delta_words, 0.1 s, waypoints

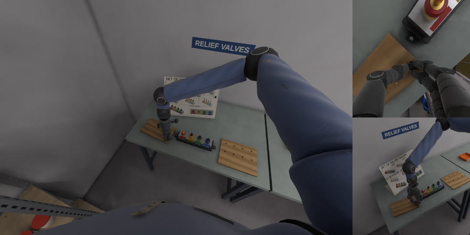R -70 786 486, 0 100 1, 26 1 -97, 8, tips 0 -17 177, 15 16 178, -15 10 178. Base. Camera 822, 0 77 64, 100 0 0

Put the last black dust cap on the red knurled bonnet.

R right 0 tipaway 0 close 4t500504499i500497499m500500499 B500500500
